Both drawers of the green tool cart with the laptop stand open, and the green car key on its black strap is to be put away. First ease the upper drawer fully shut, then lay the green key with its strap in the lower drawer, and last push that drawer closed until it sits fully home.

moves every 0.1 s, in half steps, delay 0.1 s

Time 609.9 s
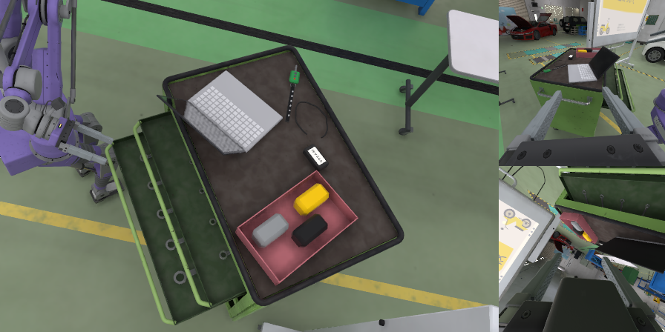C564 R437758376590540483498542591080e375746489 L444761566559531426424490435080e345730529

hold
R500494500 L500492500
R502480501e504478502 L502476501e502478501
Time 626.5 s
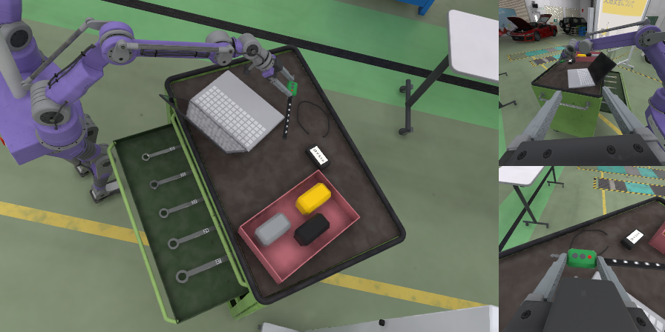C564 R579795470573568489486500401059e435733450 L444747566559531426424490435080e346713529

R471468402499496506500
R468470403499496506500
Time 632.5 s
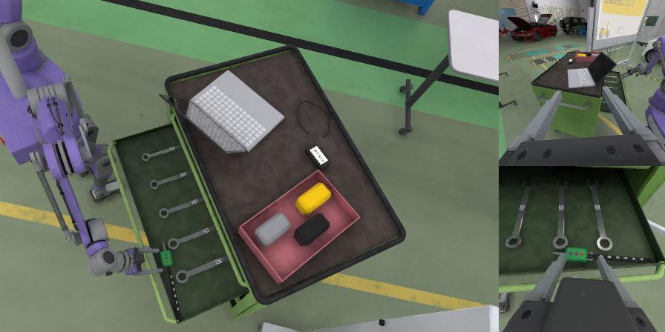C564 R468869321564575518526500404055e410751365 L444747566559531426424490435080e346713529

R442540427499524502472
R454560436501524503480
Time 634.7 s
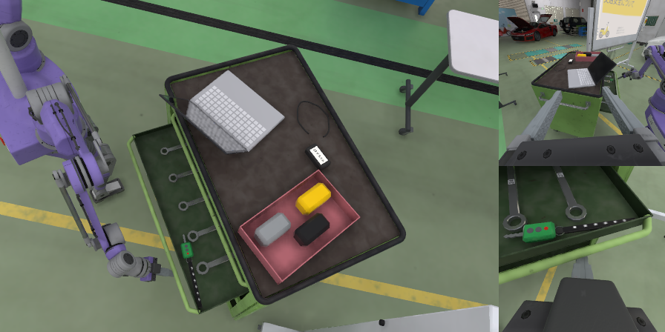C564 R487888316567574502502500400000e423769365 L444747565559531426424490435080e346713529

R575498537500494496500
R575498537502494496500
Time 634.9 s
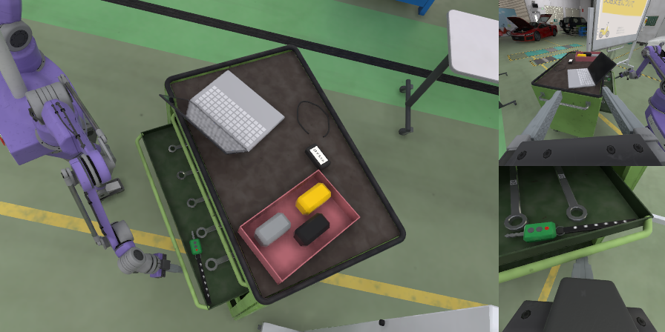C564 R495888320568573503504500400000e427770367 L444747565559531426424490435080e346713529

R576498540502494496500
R576498540500494496500
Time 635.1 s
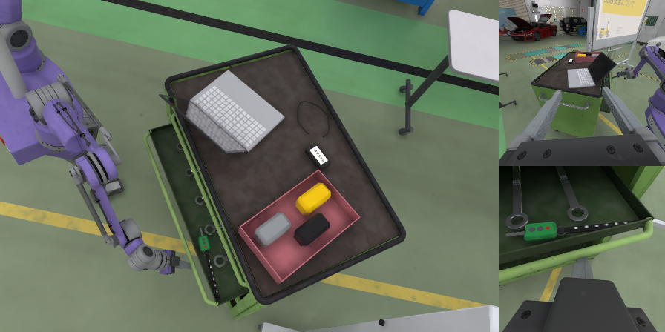C564 R503888323569573504506500400000e431771370 L444747565559531426424490435080e346713529

R573498538500494496500
R564496532502496496500
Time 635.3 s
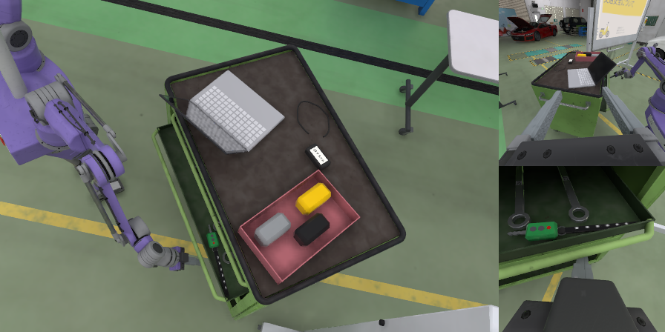C564 R509888326569572505507500400000e432772371 L444747565559531426424490435080e346713529

R555496528502496496500
R544496524
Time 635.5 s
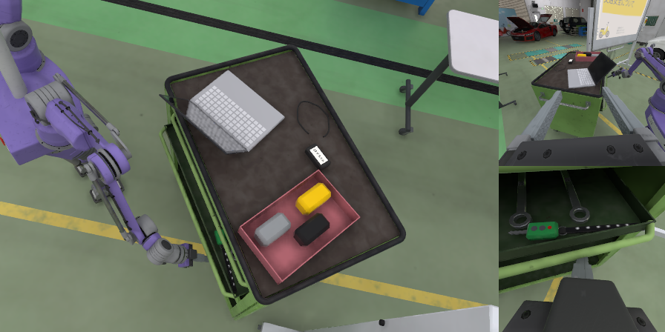C564 R518888330570571506509500400000e436773374 L444747565559531426424490435080e346713529

R535496520502498496500
R526496516
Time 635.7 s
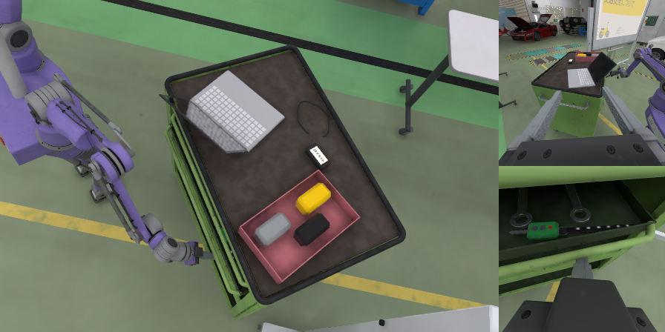C564 R521888332570571507510500400000e437774375 L444747565559531426424490435080e346713529

R520496513501498498500
R515496511
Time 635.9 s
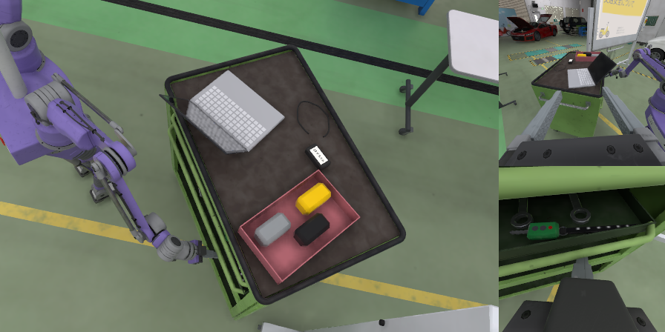C564 R525888333571570507510500401000e439775376 L444747565559531426424490435080e346713529

R511496509
R509496508501498498500
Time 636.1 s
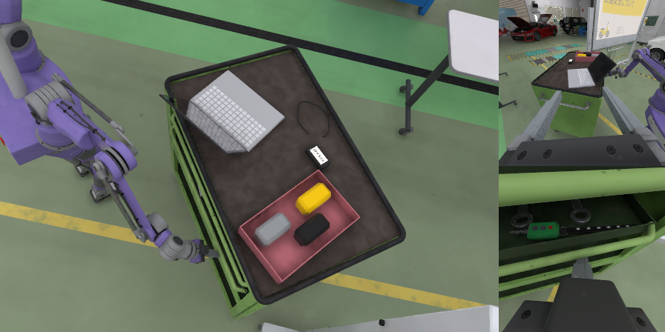C564 R526888334571570507510500401000e439775377 L444747565559531426424490435080e346713529

R509496508
R509496508
